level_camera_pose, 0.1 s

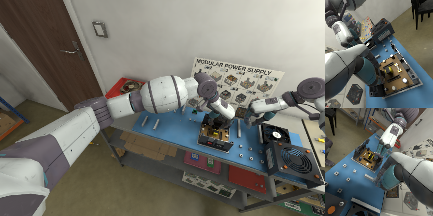R 438 563 407, -1 100 0, -95 -1 32, 0, tips 22 45 153, 24 75 154, 9 56 78. L 280 586 413, 3 100 7, -96 1 27, 20, tips 21 -30 154, 23 -86 155, 9 -54 93. Base. Head 14 48. Camera 1517, 0 75 67, 100 0 0
R610641352499600500405499532000t500500500i500500500m500500500 L570646353503600507404501527020t500500500i500500500m500500500 B500500500 E500500

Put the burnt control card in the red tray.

Rt500508498i501491498 L570647353503600507404501527020m500500499
